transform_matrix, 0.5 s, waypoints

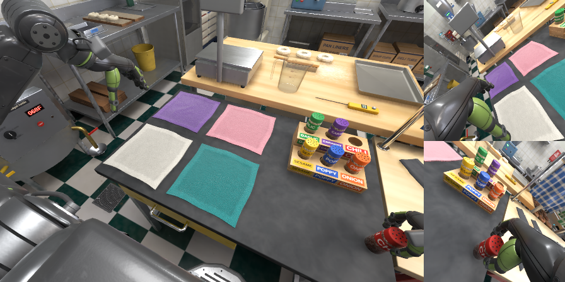R 391 -328 918, 0 0 -100, 100 -2 0, 48, tips 15 15 125, 24 78 126, 6 77 125, -10 40 66, -21 39 59. L 379 415 1128, 0 0 -100, -100 0 0, 96, tips 15 12 123, 21 -106 124, 4 -106 125, -13 -107 122, -28 -104 102. Base. Head 25 48. Camera 92 34 1413, 61 28 -74, 42 -91 0
right matrix: 0.016 1.000 0.001 0.391 1.000 -0.016 0.003 -0.328 0.003 0.000 -1.000 0.918; gripper: 0.048; thumb: 0.015 0.015 0.125; index: 0.024 0.078 0.126; middle: 0.006 0.077 0.125; ring: -0.010 0.040 0.066; little: -0.021 0.039 0.059
left matrix: 0.000 -1.000 -0.002 0.379 -1.000 0.000 -0.001 0.415 0.001 0.002 -1.000 1.128; gripper: 0.096; thumb: 0.015 0.012 0.123; index: 0.021 -0.106 0.124; middle: 0.004 -0.106 0.125; ring: -0.013 -0.107 0.122; little: -0.028 -0.104 0.102
base: 0.000 0.000 0.000
head: 0.436 0.838

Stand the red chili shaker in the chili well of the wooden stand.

right matrix: 0.017 1.000 0.001 0.391 1.000 -0.017 0.002 -0.328 0.003 0.001 -1.000 0.918; gripper: 0.025; thumb: 0.016 0.024 0.123; index: 0.024 0.068 0.125; middle: 0.006 0.069 0.125; ring: -0.010 0.041 0.066
left matrix: 0.000 -1.000 -0.002 0.379 -1.000 0.000 -0.002 0.415 0.002 0.002 -1.000 1.128
